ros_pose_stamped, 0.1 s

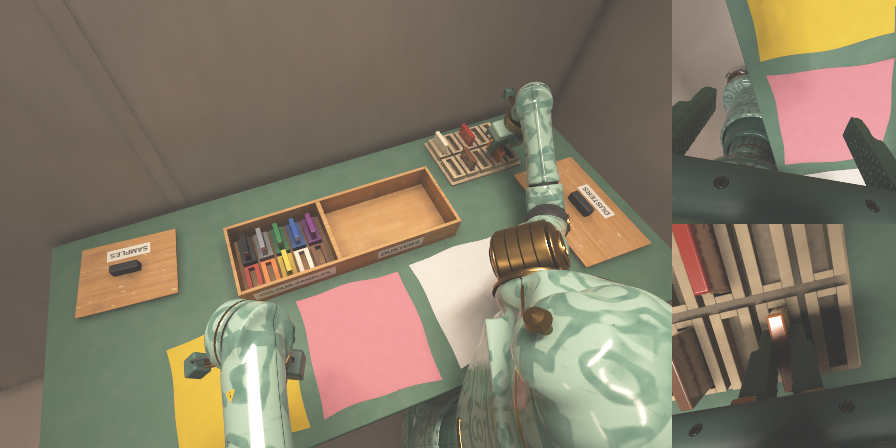R 7 -734 49, 10 -22 -97, -91 -42 0, 12. L 474 -32 256, 0 0 -100, 0 -100 0, 110. Base. Camera 356 78 870, 8 -54 -84, -99 -9 -4
right_pose: {position: {x: 0.0067, y: -0.7341, z: 0.0495}, orientation: {x: 0.837, y: -0.534, z: 0.101, w: 0.066}}
right_gripper: {position: 0.0118}
left_pose: {position: {x: 0.4744, y: -0.0317, z: 0.2563}, orientation: {x: -1.000, y: 0.000, z: 0.001, w: 0.000}}
left_gripper: {position: 0.1100}
base: {forward: 0.0000, left: 0.0000, turn_left: 0.000}

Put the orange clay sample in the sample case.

right_pose: {position: {x: 0.0064, y: -0.7336, z: 0.0600}, orientation: {x: 0.837, y: -0.534, z: 0.102, w: 0.066}}
right_gripper: {position: 0.0088}
left_pose: {position: {x: 0.4745, y: -0.0314, z: 0.2562}, orientation: {x: -1.000, y: 0.000, z: 0.001, w: 0.000}}
